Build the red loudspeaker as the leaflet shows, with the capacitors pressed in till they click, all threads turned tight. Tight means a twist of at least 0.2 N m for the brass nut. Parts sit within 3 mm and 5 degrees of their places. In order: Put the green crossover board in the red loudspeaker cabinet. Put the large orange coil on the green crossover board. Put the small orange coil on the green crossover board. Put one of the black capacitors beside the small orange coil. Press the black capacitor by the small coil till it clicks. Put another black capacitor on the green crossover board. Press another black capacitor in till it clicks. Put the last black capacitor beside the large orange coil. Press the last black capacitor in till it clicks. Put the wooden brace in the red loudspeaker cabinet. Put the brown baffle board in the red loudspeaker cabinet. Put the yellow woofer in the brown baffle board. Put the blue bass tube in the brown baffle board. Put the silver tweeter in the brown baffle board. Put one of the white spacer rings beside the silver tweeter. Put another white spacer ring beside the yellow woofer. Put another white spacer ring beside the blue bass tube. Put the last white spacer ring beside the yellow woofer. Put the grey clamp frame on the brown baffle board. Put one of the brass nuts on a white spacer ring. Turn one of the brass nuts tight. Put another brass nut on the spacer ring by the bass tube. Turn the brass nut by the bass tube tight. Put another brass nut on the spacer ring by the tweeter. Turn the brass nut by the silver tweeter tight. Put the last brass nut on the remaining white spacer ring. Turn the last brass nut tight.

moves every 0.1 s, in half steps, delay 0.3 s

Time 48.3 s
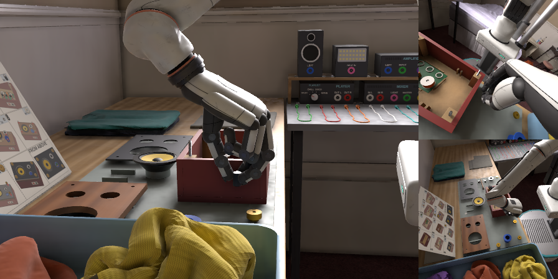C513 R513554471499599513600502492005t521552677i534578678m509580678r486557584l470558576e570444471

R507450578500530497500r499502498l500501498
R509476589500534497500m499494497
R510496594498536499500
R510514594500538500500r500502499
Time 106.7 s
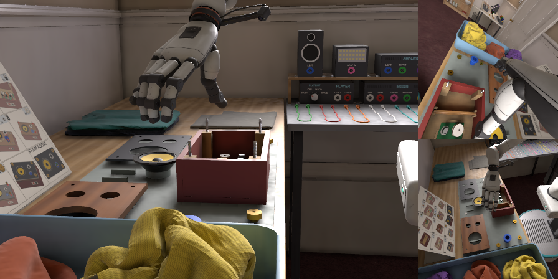C513 R494544493498600497454496411136t521448650i530684648m506684650r482683645l458672625e591433491

R449502468500536500500t500509508i500495505m500495505r500495505
R448502466502538501500t500503502i500495504m500496504r500495504
R448502466502538501500i500497503
R448502466502538501500t500500499
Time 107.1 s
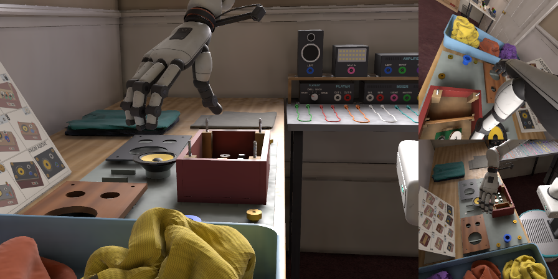C513 R485544488499600497436497424136t521462662i530671661m506670664r482671658l460665633e590433488

R448502466502540504500t500501500
R447500468502538504500
R447502468500538503500
R447504468502538501500
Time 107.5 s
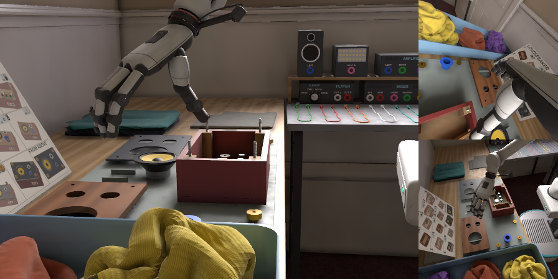C513 R473546481500600499416499446136t521463662i530668664m506668666r482668660l460665632e588434485

R449506468502536501500
R454508471502532504500
R457512473502530504500t500496498i500498501m500499500
R462516474500528503500t500495498i500499500m500499500
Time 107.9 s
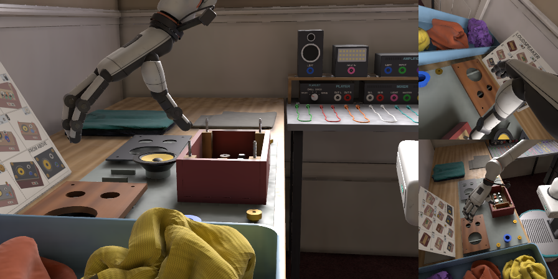C513 R461547474501600499404500472136t521464662i530668664m506668666r482668660l460665632e583436481

R463520475500526503500t500500501m500499500
R464526478500524503500t500503502i500501500m500501500
R465536479502524501500t500504502m500501500
R470552480502522501500t500500499m500500501
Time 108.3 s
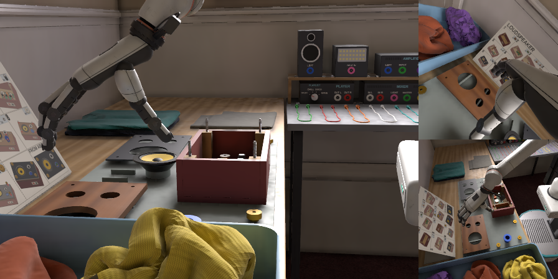C513 R452551468500600499400500494136t521461662i530666664m506667665r482668660l460665632e577439477

R473564483503520502500t500504502i500497502m500498501
R483562490502512504500t500501500i500499500m500499500
R494550495500506503500
R500528500i500502499m500501499
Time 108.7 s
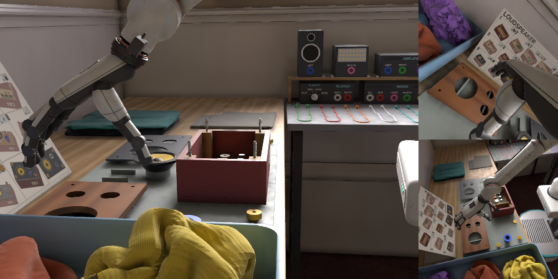C513 R445562464500600500401501511136t522466664i530667665m506667666r482668660l460665632e568445473

hold
R502498501
hold
R502502501
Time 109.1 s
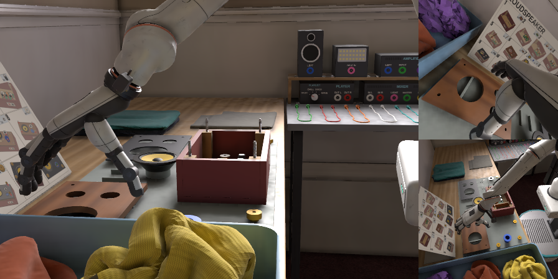C513 R444570463500600500401500513136t522466664i530667665m506667665r482668660l460665632e564448472

R502514501
R502528501
R503532502
R504526501
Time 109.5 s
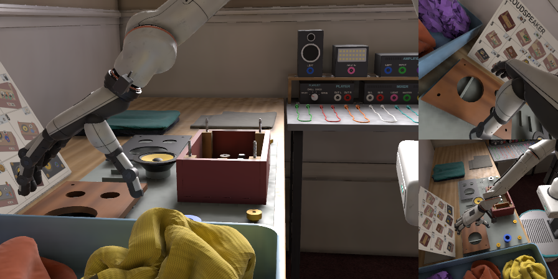C513 R444570463499600500401499513136t522466664i530668665m506668665r482668660l460665632e564449472

R503514500
hold
hold
hold
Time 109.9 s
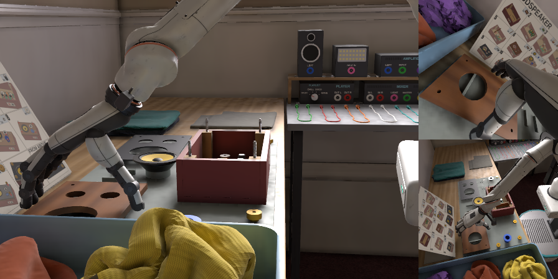C513 R444577463500600500401500513136t522466664i530668665m506668665r482668660l460665632e561451472

hold
hold
R502496504
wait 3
Rt500505504i500494505m500496504r500496504l500494505
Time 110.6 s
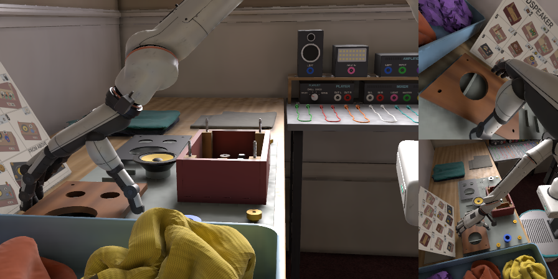C513 R444577463499600500401499513136t522466664i530668665m506668665r482668660l460665632e561451472

hold
Rt500504503i500493505m500495504r500495504l500495505
Rt500500499i500497502m500494504r500494504l500496503
Ri500498501m500494504r500494504l500495504
Rt500494496m500495503r500495503l500495504
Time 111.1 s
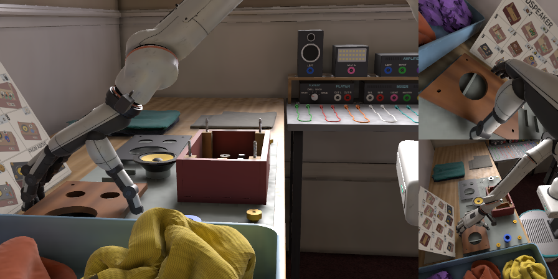C513 R444577463499600500401499513136t521470667i530663669m506664669r482665664l460659637e561451472

Rt500505502i500493503m500499500r500494503l499497502
Rt500519507i500487505m500496500
Rt501533510i500481506m500492500r500496501
Rt501534509i499479506m500491501r500494502
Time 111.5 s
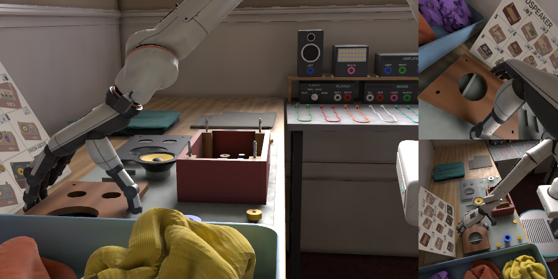C513 R444577463499600500401499513136t522467665i530661670m506659673r482658668l461653642e561451472

R502496501t500533508i499477507m500489502r500493502l500499501
R502494501t499533507
R502478501t497532507i500476507m500488503
R502450504
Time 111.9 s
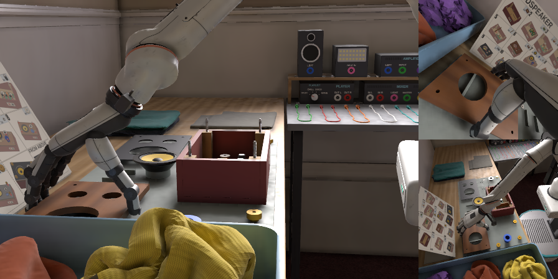C513 R444577463500600500401500513136t523473668i530659671m506658672r482658668l460651643e561451472

R510420510
R523404517
R534404525t495531506i500475507m501487502r501492502
R547418534
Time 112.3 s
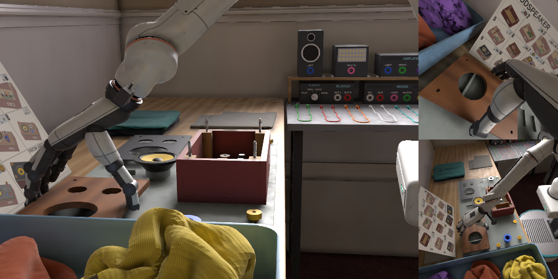C513 R444570464499600500401500513136t524473669i530660671m505659672r482658668l460650644e566447472

R561434545
R572446554t495530506
R579458558
R584472562
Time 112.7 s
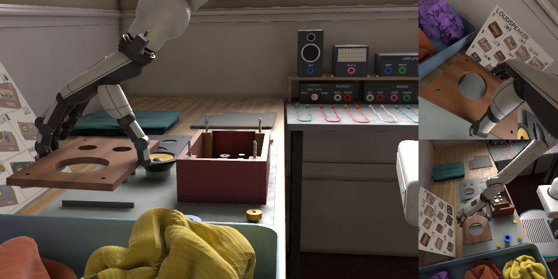C513 R453552470498600500401498513136t523474669i530660671m506659672r482658668l460650644e581437476

R587484564t495529506
R588490565
R588494565
R588498565
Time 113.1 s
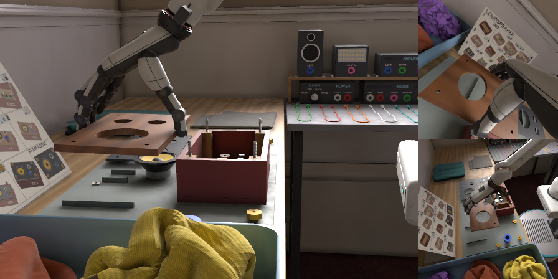C513 R469544483498600500401498513136t522473669i530659671m506659672r482658668l460650644e597430479

R588502565
R587504564
R585506563t496528506m500487503r501491503
R580510559
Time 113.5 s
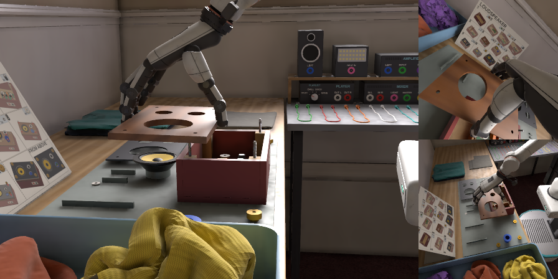C513 R488543497498600500401498514136t521473669i530659671m506658672r483658668l460650644e612427479

R569514551
R549520538
R529518524
R513510510t496527505i499475507r500490503
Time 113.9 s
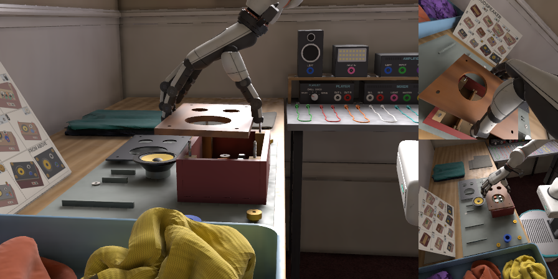C513 R507546511498600500401498514136t521473669i530659671m506658673r483658668l460650644e622426477

R505502504
hold
hold
hold
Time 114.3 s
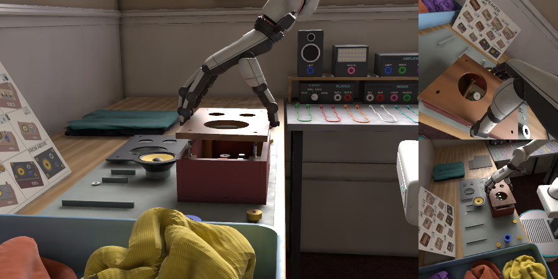C513 R511549514499600500401499514136t521473669i530659671m506658673r482658668l460650644e622426477

Rt496525505m501486502r501490503
R501498498
R501500498
hold
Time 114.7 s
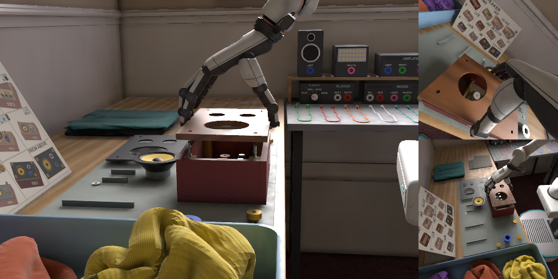C513 R511549514500600500401500514136t521473669i530659671m506658673r482658668l460650644e622426477

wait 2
R499498502
R498500503498500499500t496524505i500474508m500486503
R498502503
R500504500
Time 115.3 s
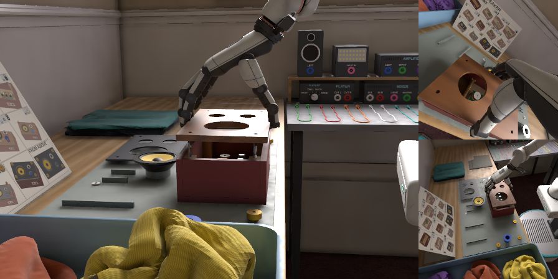C513 R511549514500600500401500514136t521473669i530659671m506658673r482658668l460650644e622426478

R501504498
R503504500
R502502501
R502502501
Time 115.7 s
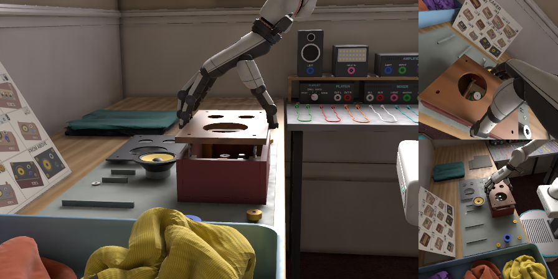C513 R510550514500600500401500514136t521473669i530659672m506658673r483658668l460650644e620426478

R502504501
R503506500i499474507r500489503
R500508500
R500510500
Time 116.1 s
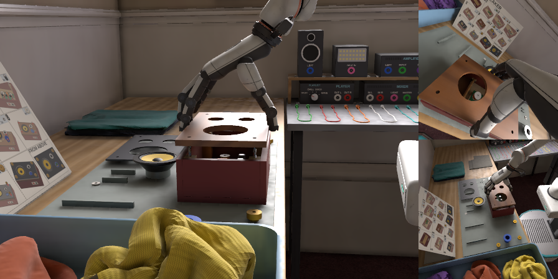C513 R510551514500600500401500514136t521473669i530659672m506658673r483658668l460650644e619426479

R502510501
R503508500
R503508500
R502508501
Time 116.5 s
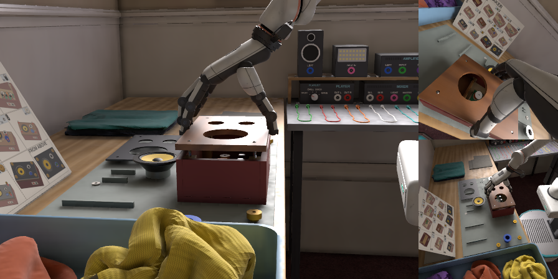C513 R510554514500600500401500514136t521472669i530659672m506658673r482657669l460650644e618426480

R502508501500500500500
R500508500
R501508498
R503506500
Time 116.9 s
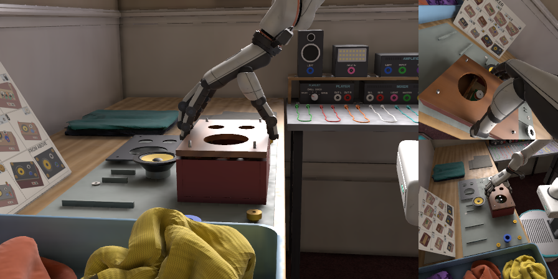C513 R510556514500600500401500513136t521472669i530659672m506658673r482657669l460650644e616427480

R502502501
R502500501
hold
hold
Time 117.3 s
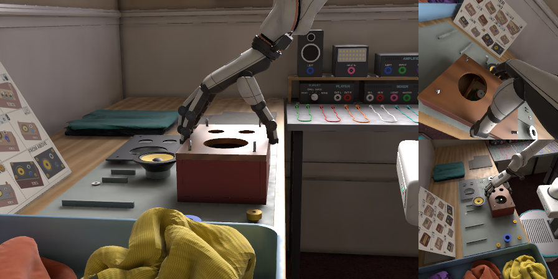C513 R510558514500600500401500513136t521472669i530659672m506658673r482657669l460650644e615427481

R503502500t497512503i500487504m500493501r500494502
R503500500t501500500i500500501m500500501r500500501
Rt500499499i500501499m500501499r500501499l500501499
R500498500t500498498i500500499m500501499r500501499l500502499
Rt499498498i500501498m500501498r500502498l500503498
R500494500t499498498i500502498m500502498r500503498l500505496
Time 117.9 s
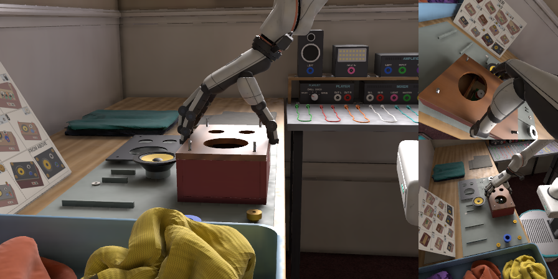C513 R511558514500600500401500513136t522471668i530661671m506660673r482659668l460650644e615427481

R493484502500502500500t502494496i500508494m500508494r500509493l500513490
R485472506500508500500t496493495i500508493m500509493r500509492l501511491
R476468509500512500500t499496497i500505495r500507494
R469468512500514500500l499506495
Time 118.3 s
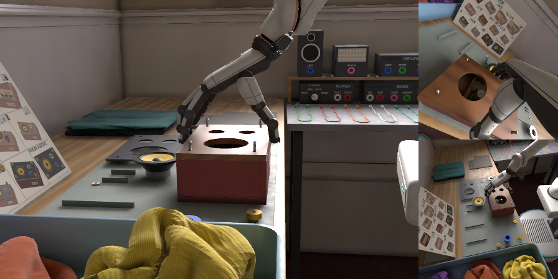C513 R510557514500600500401500514136t521468666i530662669m506661671r482661666l461651643e615427481

R466470512500514500500l498508493
R467474511502514501500t501500500l498506495
R474484508502512501500l499504496
R481494506502510501500l499503497
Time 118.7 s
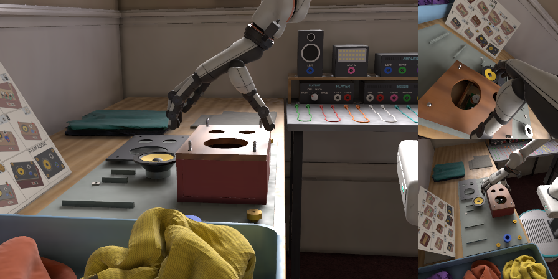C513 R504551516500600499403500523136t520463663i530669663m506669664r482670659l462660636e615427480

R490498503
R497498500
hold
hold
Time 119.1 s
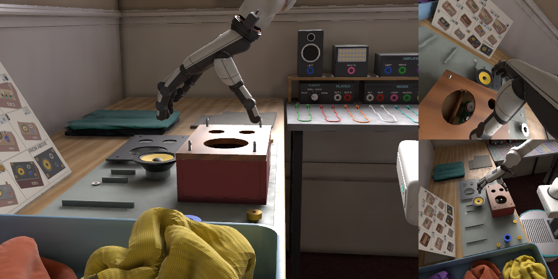C513 R499548518500600500405500531136t521464663i530669663m506670664r482670659l461663634e613427481

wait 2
Ri500499501
Rt501505504i501495506m501497503r500488504l499502498
Rt504510508i502487511m502490508r500444505l501472515
Rt496518510i504489509m503484511r502398471l506420509
Rt501516508i503487507m502483510r503407437l510397470
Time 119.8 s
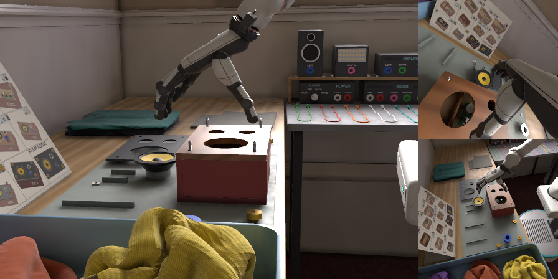C513 R498548518500600500405500531136t521464664i530668664m506669665r482667660l461663634e613427481

Rt503510505i501490505r503451437l507429438
Rt502505502r502489463l504473448
Rt499502501l501498475
Rr501499495
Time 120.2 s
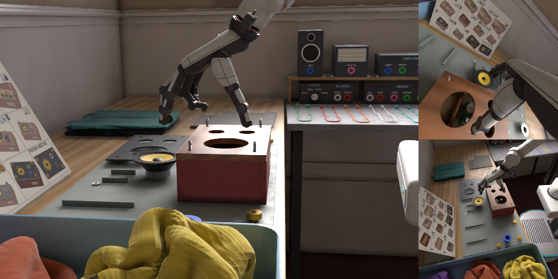C513 R498548518500600500405500531136t521481674i534654675m509652676r485561617l468564627e613427481

R496496502499504502500t499508501i500492501m500493500l501501495
R485492506500508500500t500506501m500488500
R473492510500512500500t500507501i500494501m500494501
R460494513500518500500t500505500i500495500m500495500
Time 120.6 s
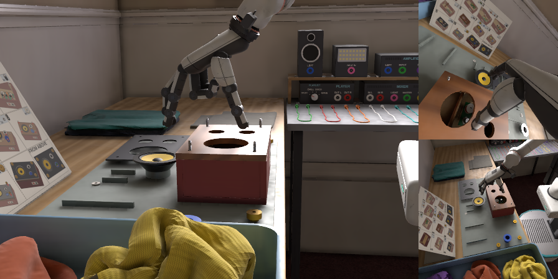C513 R498548518499600500405499532136t521486676i533646678m509648678r486557594l470555586e613427481

R454496516500522500500t500505501i500498500m500499500r500500499l500500499
R447496518502524501500t500501500r500501500l500500499
R440498520503526502500t500502500i501500500m500499500
R437500521502528504500t500507501i500497501m500496501r500501498l500500498
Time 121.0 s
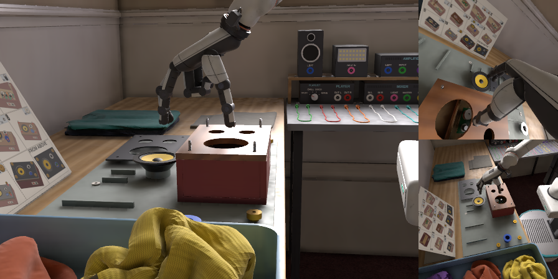C513 R490547520500600499410500544122t522495677i533638678m508639678r486557594l470555585e606428483

R441504519502526504500t500501500i500499500m500498500r499500500l500500501
R454510516502522501500r500499501
R467526511502516501500
R481550506503510502500m500501500
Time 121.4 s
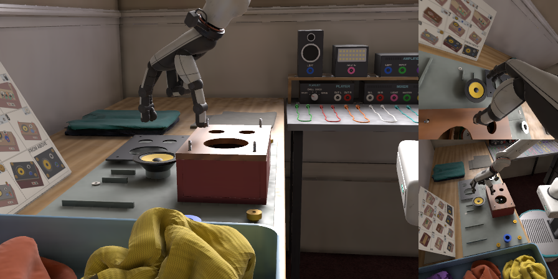C513 R478547524499600500419499559116t522499677i534637679m508636678r486558593l469555583e594432485

R492560504t500499500
R499554502
R503536500
hold
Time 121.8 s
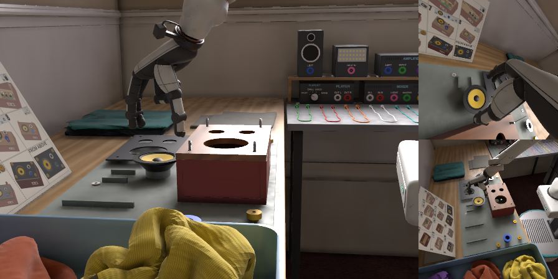C513 R471557526499600501426499567119t522497677i534637678m508637678r486557594l469555585e584436487

hold
hold
hold
R502514501
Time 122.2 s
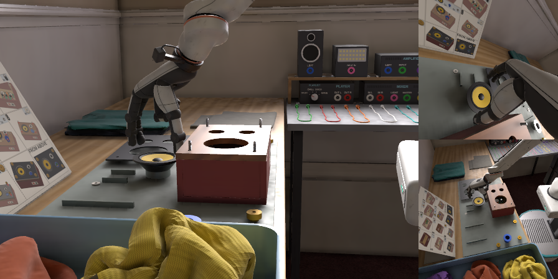C513 R471562526498600501426498567120t521496677i534637678m508637678r486557594l469555585e582437487

R502530501
R502534501500502500500
R502524501
R502512501500500500500
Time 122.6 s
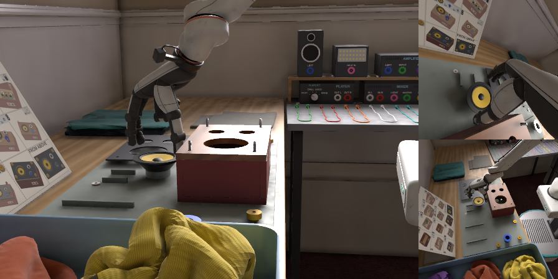C513 R471564526498600501426498567120t521496677i534637678m508637678r486557594l469555585e580438488

hold
hold
hold
hold
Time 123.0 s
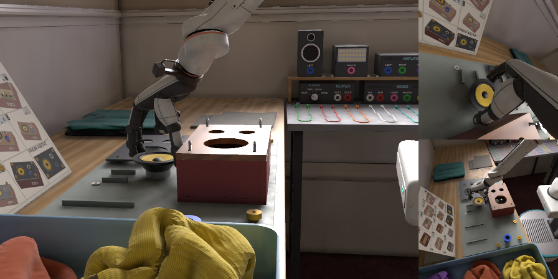C513 R471569526499600501426498568120t521496677i534637678m508637678r486557594l469555585e578439488

Rt500502500i500498500m500497500
Rt500504500i500496500m500495500
Ri500496500
Rt500503500i500496500m501495500
Rt500503500i500496500m501495500
Rt500503500i500496500m500495500
Rt500498500i500496500m500495500
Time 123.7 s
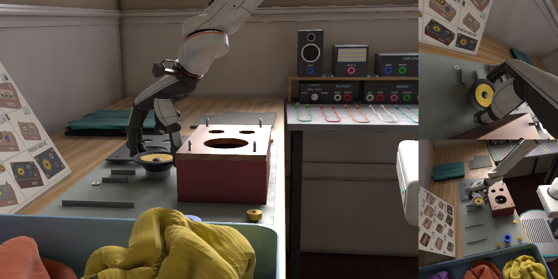C513 R471569526498600501426498568111t522500677i533633678m508632678r486557594l469555585e578439488

Ri500496500m500495500
Ri500496500m500495500
Ri500495500m500501500
Rt500505500i500498500m500498499r500501499l501500499
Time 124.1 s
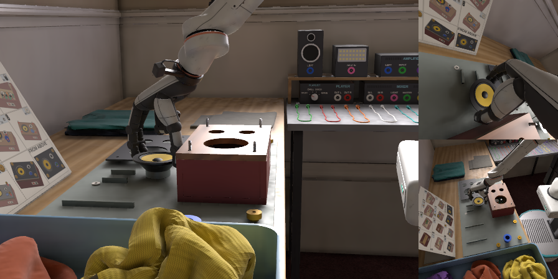C513 R471569526498600501426498568106t521499677i533627678m509626678r486557594l469555585e578439488

Rt500518501i500493500m500492499r500501496l501501497
Rt501529500i499487500m500486498r500500496l501501496
Rt501531500i499485500m500485498r500500496l501501496
Rt501533499i499483500m500482498r500500496l501501496
R503494500i499482500r500500496
